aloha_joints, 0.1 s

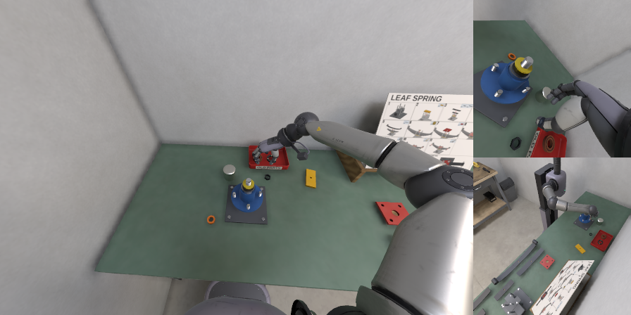R joints 109 43 64 87 137 56 122, 521 -74 185, -1 1 -100, 9 100 0, 36, tips 13 16 104, 20 65 105, 5 65 105, -8 34 55. Torso joints 836. Base. Head 4 49. Camera 129 4 646, 66 5 -75, 7 -100 0
[1.907, 0.750, 1.124, 1.511, 2.389, 0.976, 2.125, 0.45, 0.013, 0.016, 0.104, 0.020, 0.065, 0.105, 0.005, 0.065, 0.105, -0.008, 0.034, 0.055, 0.836, 0.000, 0.000, 0.000, 0.075, 0.849]

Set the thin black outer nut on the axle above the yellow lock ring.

[1.749, 0.692, 1.128, 1.276, 2.414, 0.961, 1.977, 0.42, 0.013, 0.014, 0.104, 0.020, 0.066, 0.105, 0.005, 0.065, 0.106, -0.008, 0.034, 0.056, 0.836, 0.000, 0.000, 0.000, 0.075, 0.849]
